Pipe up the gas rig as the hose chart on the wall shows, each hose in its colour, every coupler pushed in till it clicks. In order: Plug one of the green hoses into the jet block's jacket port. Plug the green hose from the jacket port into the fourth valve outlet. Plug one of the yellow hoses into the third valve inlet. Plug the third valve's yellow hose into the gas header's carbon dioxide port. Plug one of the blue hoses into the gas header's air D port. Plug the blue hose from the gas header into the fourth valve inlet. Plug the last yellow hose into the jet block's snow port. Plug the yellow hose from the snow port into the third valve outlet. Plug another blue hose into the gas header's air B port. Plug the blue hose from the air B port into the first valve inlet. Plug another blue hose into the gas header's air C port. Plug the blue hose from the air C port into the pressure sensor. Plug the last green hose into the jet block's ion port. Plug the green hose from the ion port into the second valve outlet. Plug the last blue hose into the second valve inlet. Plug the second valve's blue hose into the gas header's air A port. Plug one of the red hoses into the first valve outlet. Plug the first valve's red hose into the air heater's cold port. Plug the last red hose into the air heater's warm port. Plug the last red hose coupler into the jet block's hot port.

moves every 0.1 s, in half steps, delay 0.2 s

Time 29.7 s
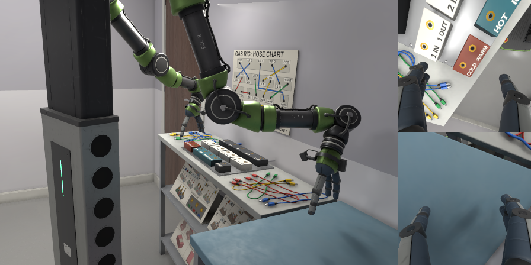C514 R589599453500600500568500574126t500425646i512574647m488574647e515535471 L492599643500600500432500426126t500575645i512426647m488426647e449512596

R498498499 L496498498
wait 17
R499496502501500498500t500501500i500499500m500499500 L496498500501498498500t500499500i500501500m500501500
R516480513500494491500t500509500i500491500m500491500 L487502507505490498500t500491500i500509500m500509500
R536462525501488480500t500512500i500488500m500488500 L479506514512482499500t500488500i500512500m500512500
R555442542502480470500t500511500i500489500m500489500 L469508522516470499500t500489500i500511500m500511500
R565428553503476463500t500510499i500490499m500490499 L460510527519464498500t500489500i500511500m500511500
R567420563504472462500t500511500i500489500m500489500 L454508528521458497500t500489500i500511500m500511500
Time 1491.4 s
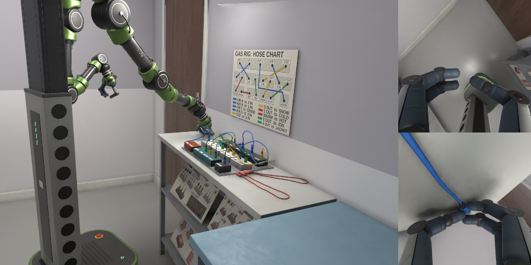C514 R513621723511578562423467555000t500493627i512513631m488502627e445533637 L357570737485594531593524474016t500517630i512484631m488484630e324557654

R496474498m500502501
R498482499
Rt500502499i500493496
hold
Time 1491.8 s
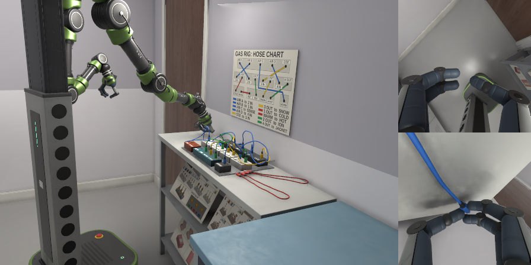C514 R513616723511577562423467555000t500491629i512512631m488504628e442536634 L357570737485594531593524474016t500517630i512484631m488484630e324556654

hold
hold
R495480493503498499500
R488460487
R483436480505496498500
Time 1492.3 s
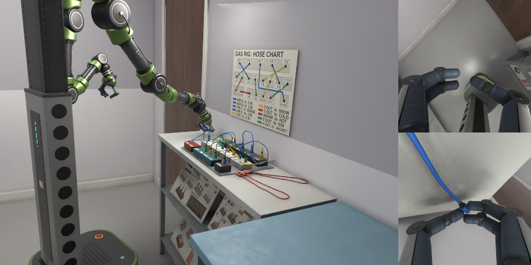C514 R513615723511577562423467555000t500491629i512512631m488504629e442537634 L357570737485594531593524474016t500517630i512484631m488484630e324556654

R479420476506494496500
R476410472509492496500t500504498i500492495
R475406469509492496500t500505498i500491495m500499500
R476406468508492497500t500506497i500490494m500498499
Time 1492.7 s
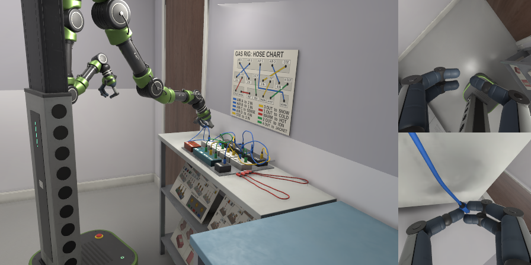C514 R511607721511576564422466553000t500491629i512512631m488504629e438542628 L357570737485594531593524474016t500517630i512484631m488484630e324556654

R477408466508492497500m500497498
R478408464508492497500t500507496i500488493m500497498
R476410463508490497500i500488492m500497498
R476408463508490497500t500507496i500487492m500497499
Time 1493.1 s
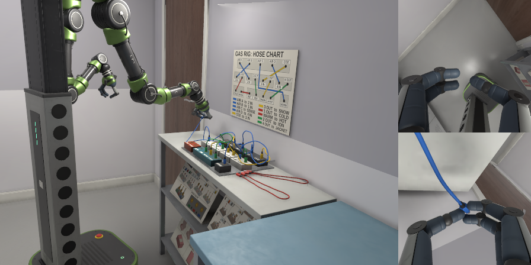C514 R506590716509572568419466547000t500492628i512512631m488503628e431549618 L357570737485594531593524474016t500517630i512484631m488484630e324556654

R477408461508488497500t500507497
R478410460508488497500
R478410460507488499500
R479412458507488499500
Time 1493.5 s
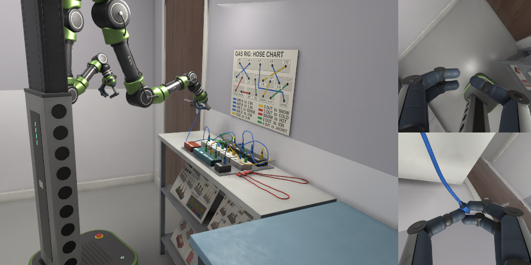C514 R503577710507570572416465542000t500492628i512512632m488501627e429551614 L357570737485594531593524474016t500517630i512484631m488484630e324557654

R479410458507488499500
R480412456507488499500
R479412458507488499500
R479410458507488499500i500486491
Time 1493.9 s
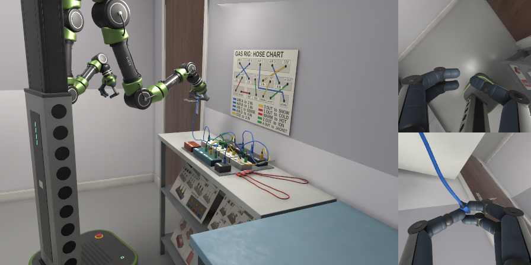C514 R499560703502566575413465534000t500493628i512513632m488501628e428552610 L357570737485594531593524474016t500517630i512484631m488484630e324557654

R479410458507488499500
R481408459507486499500
R481410459507486499500
R482408461510486498500
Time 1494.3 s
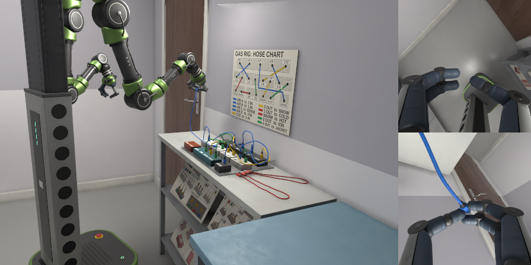C514 R496546696498563578411464527000t500493628i512513632m488501628e429552609 L357570737485594531593524474016t500517630i512484631m488484630e324557654

R482408464509488500500
R483406467509488500500
R485404468509488500500t500503500i500488492m500499500
R486406470509488500500t500501501i500490494m500502501
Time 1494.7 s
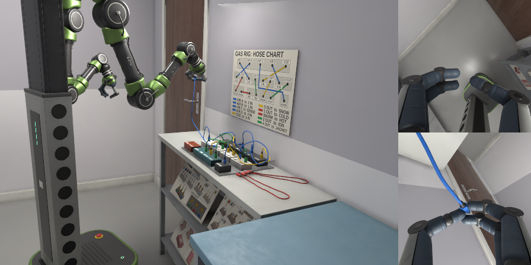C514 R493531690493559580409463519000t500493628i512513632m488501628e433550610 L357570737485594531593524474016t500517630i512484631m488484630e324557654

R488404471510490498500
R489404477510490498500
R490402479510490498500
R488400487511490501500
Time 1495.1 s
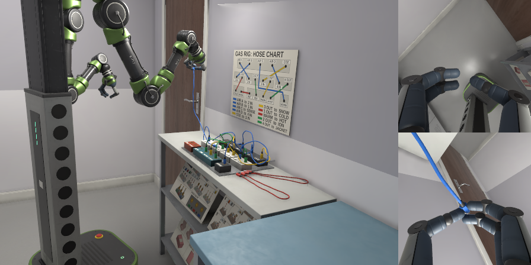C514 R491515686488555583408463511000t500491630i512512632m488503629e441547612 L357570737485594531593524474016t500517630i512484631m488484630e324557654

R487400495511490501500
R483402507511490501500
R478406520509490500500
R470416536507492499500
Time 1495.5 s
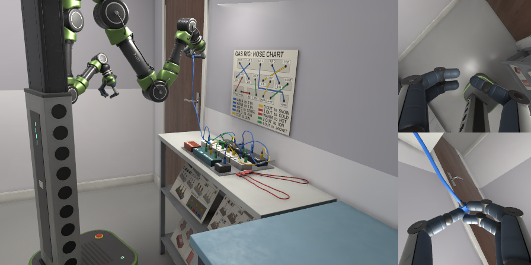C514 R490501684484551585407463505000t500491630i512512632m488503629e448542616 L357570737485594531593524474016t500517630i512484631m488484630e324557654

R462428552506492501500
R457444566504494500500
R453456575
R450470580502496501500t500504498m500499500
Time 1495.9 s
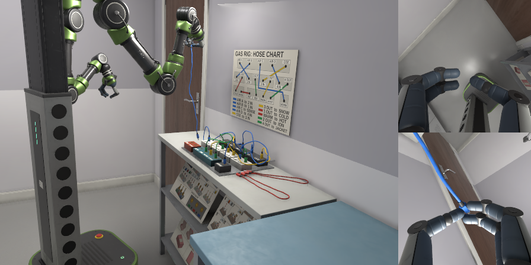C514 R485486690480547586407462498000t500491630i512512632m488503629e456533626 L357570737485594531593524474016t500517630i512484631m488484630e324556654

R447480581t500506496i500498501m500498500
R447490583500498500500t500506495i500499501m500497499
R449496577t500507495i500498501m500496499
R464500553t500507495i500496499m500495498
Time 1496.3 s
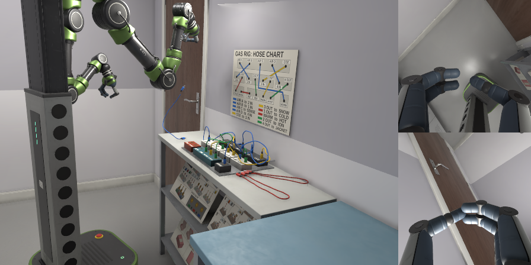C514 R478481702478546586408462496000t500494629i512504627m488503629e454530633 L357570737485594531593524474016t500517630i512484631m488484630e324556654

Rt500508495m500495498
R493500505500500500500t500508495i500496498m500494497
Rt500505497i500498500m500496499
Rt500501499i500500501m500499500
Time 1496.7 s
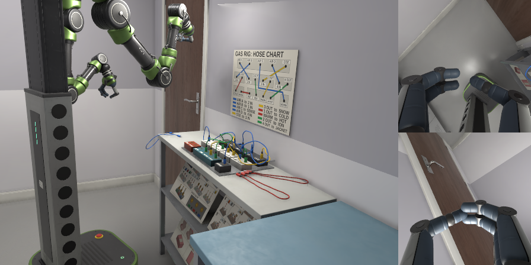C514 R472481713477546586407462496000t500496627i512503628m488502629e448529640 L357570737485594531593524474016t500517630i512484631m488484630e324556654

Rt500499501i500502502m500501501
hold
hold
Rt500501499
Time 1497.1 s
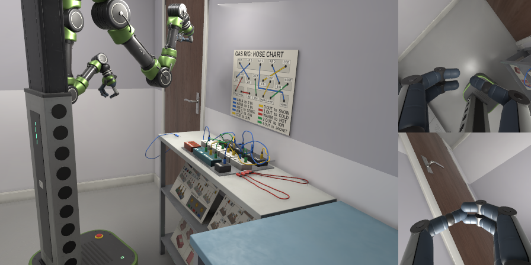C514 R472481712477546586407462496000t500495628i512504629m488503629e448529640 L357570737485594531593524474016t500517630i512484631m488484630e324556654

hold
hold
hold
hold
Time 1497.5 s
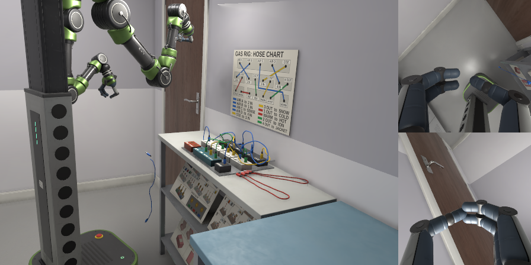C514 R472481713477546586407462496000t500495629i512505629m488503630e448529640 L357570737485594531593524474016t500517630i512484631m488484630e324556654

Rt500502499m500499500
hold
hold
hold
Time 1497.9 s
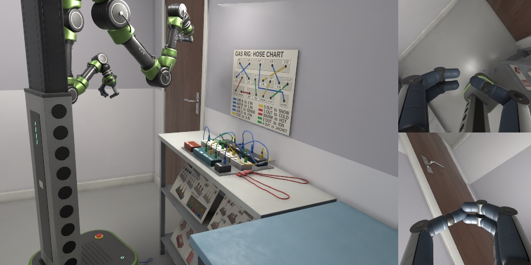C514 R472481713477546586407462496000t500495629i512505629m488503630e448529640 L357570737485594531593524474016t500517630i512484631m488484630e324556654

hold
hold
hold
hold
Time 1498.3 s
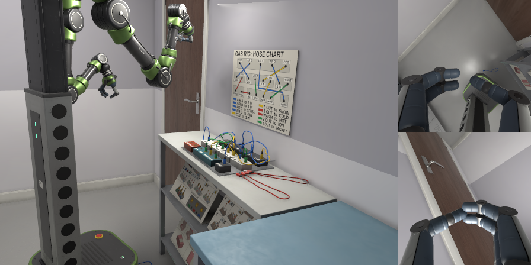C514 R472481713477546586407462496000t500495629i512505629m488503630e448529640 L357570737485594531593524474016t500517630i512484631m488484630e324556654

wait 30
R498522490496500500500t500500499m500501500
R500548482492500498500t500495501i500505501m500505501
R500580473485502499500t500490501i500510501m500511501
R499602466483502498500t500489501i500510501m500512501
R499616463480502499500
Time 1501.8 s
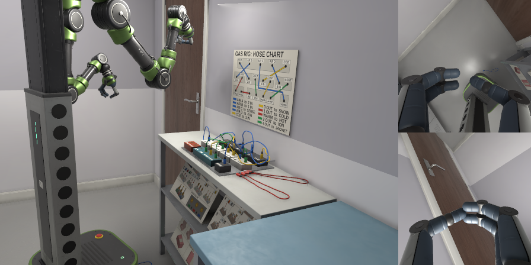C514 R472486711477549584407462497000t500493629i512507630m488505630e447530639 L357570737485594531593524474016t500517630i512484631m488484630e324556654

R498622461480500499500i500504500
R498622461480500499500
R498622461480500499500
R495622461480500499500
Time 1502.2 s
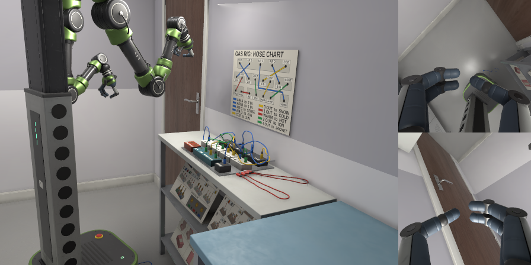C514 R472505706478558579407463502015t500483630i512515631m488516631e441540630 L357570737485594531593524474016t500517630i512484631m488484630e324556654

R495622461481500497500
R493622461481500497500
R493624461483500498500
R490624461483498498500
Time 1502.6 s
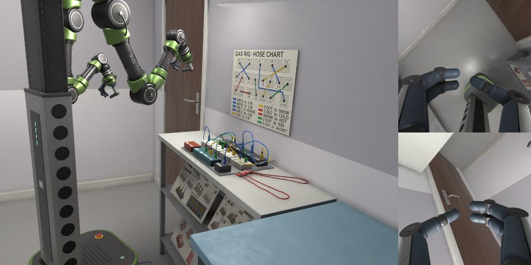C514 R472525699479566572407464506016t500483630i512516630m488516631e433548620 L357570737485594531593524474016t500517630i512484631m488484630e324557654

R490624461483498498500
R490622461483498498500
R490618461485498499500
R492602467487500500500
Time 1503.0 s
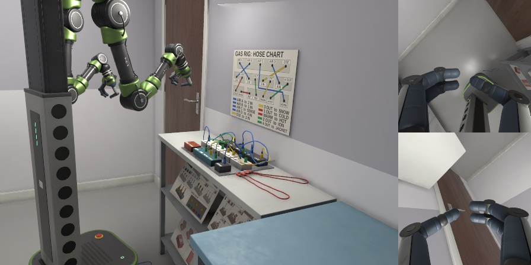C514 R470548692479574564406466508016t500483630i512516630m488516631e421554606 L357570737485594531593524474016t500517630i512484631m488484630e324557654

R491580473491500500500
R495550484
hold
hold
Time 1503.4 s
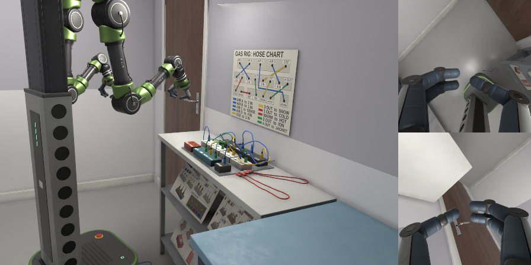C514 R469563688478577560406466510016t500483630i512516630m488516631e415556599 L357570737485594531593524474016t500517630i512484631m488484630e324557654

hold
hold
hold
B494500500
B483500500
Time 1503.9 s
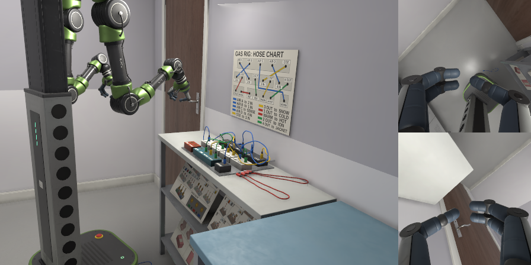C514 R469564688479577560406466510016t500483630i512516630m488516631e415556599 L357570737485594531593524474016t500517630i512484631m488484630e324557654

B470500500
R489494490 B458500501
B448500501
B440500501
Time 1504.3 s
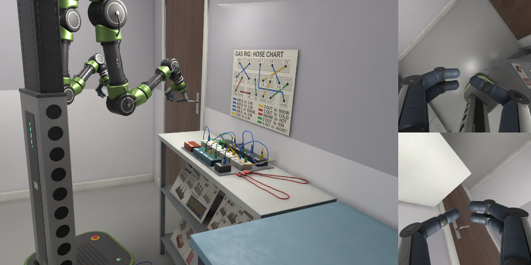C514 R462565681478578559406466510016t500483630i512516630m488516631e407556591 L350570730484594531593524474016t500517630i512484631m488484630e316556645

B435500501
B433500501
B433500501
B435500501
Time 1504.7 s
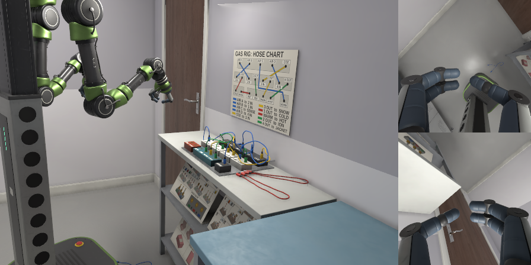C514 R442564662479577560406467510016t500483630i512516630m488516631e388556573 L330570711485594531594524474016t500517630i512484631m488484630e297556627

B439500501
B446500501
B455500501
B466500501
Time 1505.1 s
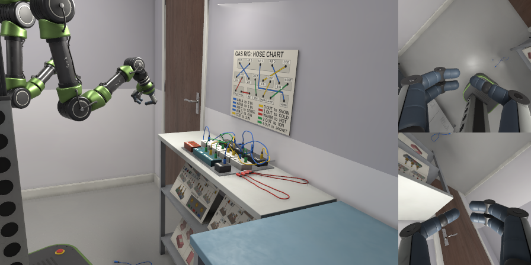C514 R425564646478577560406467510016t500483630i512516630m488516631e374556559 L313570695485594531594524474016t500517630i512484631m488484630e283557614

B479500500
B491500500
hold
hold
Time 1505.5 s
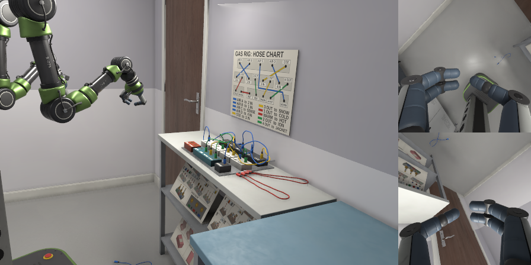C514 R416564637479577560406467509016t500483630i512516630m488516631e363556549 L303570685485594531594524474016t500517630i512484631m488484630e272557603

hold
hold
hold
hold
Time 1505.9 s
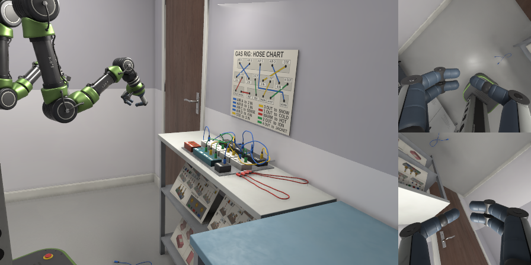C514 R417565638478578559406466509016t500483630i512516630m488516631e363556548 L305570687484594531594524474016t500517630i512484631m488484630e272557603

hold
R502500501
hold
hold
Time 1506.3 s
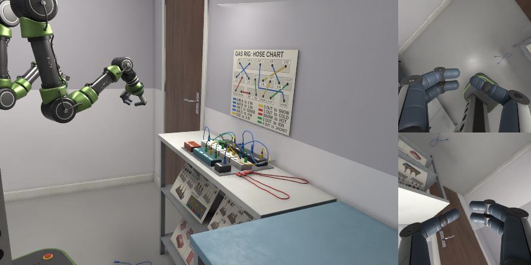C514 R416564637478577559406466509016t500483630i512516630m488516631e363556548 L304570686484594531594524474016t500517630i512484631m488484630e271557603

hold
hold
B500499503
B502495510
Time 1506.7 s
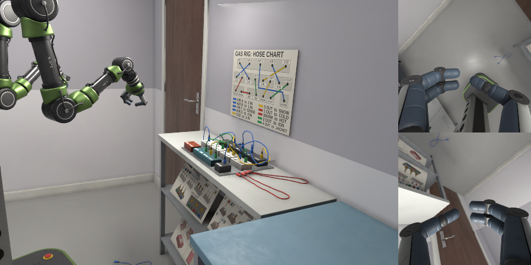C514 R416564638478577559406466509016t500483630i512516630m488516631e363556548 L304570686484594531594524474016t500517630i512484631m488484630e271557603

B504488522
B507482534
B509477545
B511472555
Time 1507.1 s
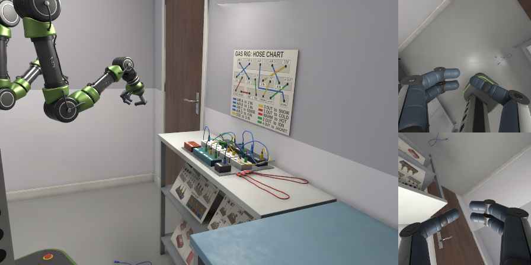C514 R415564641476578558406467505016t500483630i512516630m488516631e366556549 L301570685483594530595524478016t500517630i512484631m488484630e272557601

B513467564
B515464571
B516461576
B517460580
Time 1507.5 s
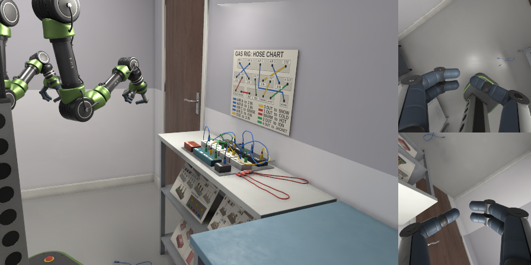C514 R413564656465577553407467487016t500483630i512516630m488516631e382556557 L292570677478594526597524497016t500517630i512484631m488484630e280557589

B518459582
B518459582
B517459580
B516461576
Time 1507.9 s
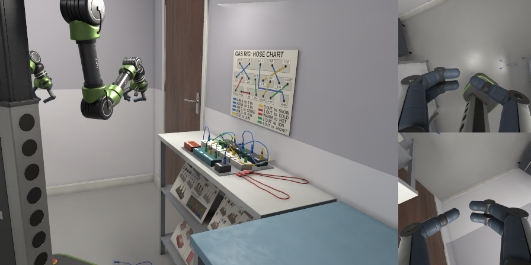C514 R406564674454577543412466466016t500483630i512516630m488516631e398556570 L284570666472594521595524520016t500517630i512484631m488484630e292557577

B515465570
B513468563
B511472554
B509477545
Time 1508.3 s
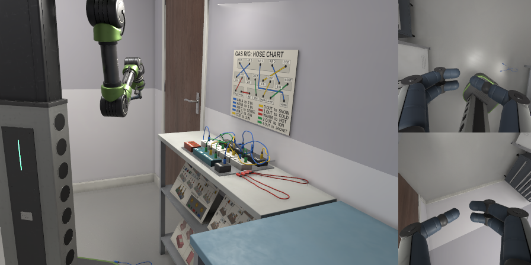C514 R396564687446577533421466449016t500483630i512516630m488516631e410556584 L278570655468594514589524539016t500517630i512484631m488484630e305557569

B507483534
B504489522
hold
hold
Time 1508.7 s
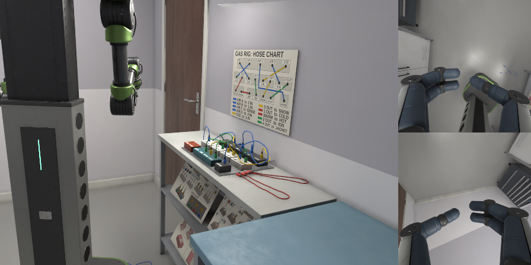C514 R390564693443577527427466441016t500483630i512516630m488516631e415556592 L276570649467594511584524548016t500517630i512484631m488484630e312557566

hold
hold
hold
hold
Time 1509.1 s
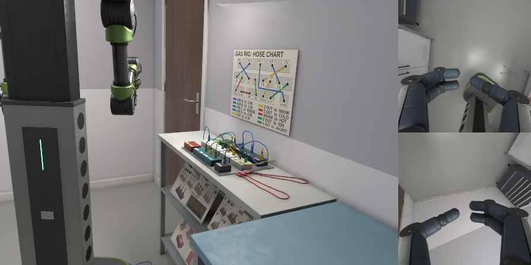C514 R389564693443578527427467440016t500483630i512516630m488516631e415556592 L276570648467594511584524548016t500517630i512484631m488484630e312557566

hold
hold
hold
hold
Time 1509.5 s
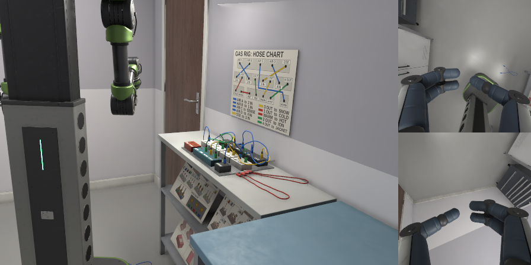C514 R390564693443577527427466440016t500483630i512516630m488516631e415556592 L276570648467594511584524548016t500517630i512484631m488484630e311557566

R499502497 L499502497
R501508498e499508502 L501508498e499508502
R501516498e499516502 L501516498e499518502
R501524498e499528502 L501524498e499528502
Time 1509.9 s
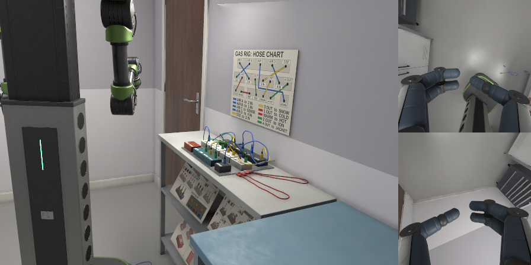C514 R389564693443577527427466440016t500483630i512516630m488516631e415556592 L276570648467594511584524548016t500517630i512484631m488484630e312557566

R501532498e499534502 L501532498e499536502
R501540498e499542502 L501540498e499544502
R501548498e500550500 L501548498e499550502
R501556498e500554500 L501556498e501554498
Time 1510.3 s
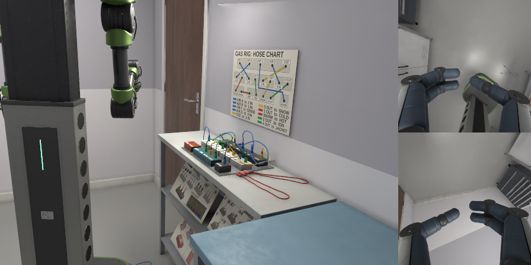C514 R390569693443577527427466440016t500483630i512516630m488516631e415560592 L276575648467594511584524548016t500517630i512484631m488484630e312560566

R499562497e500556496 L499564497e502554496
R499564497e500556496 L499566497e503554495
R499562497e500556496 L499562497e502554496
R501558498e500554500 L501556498e501554498
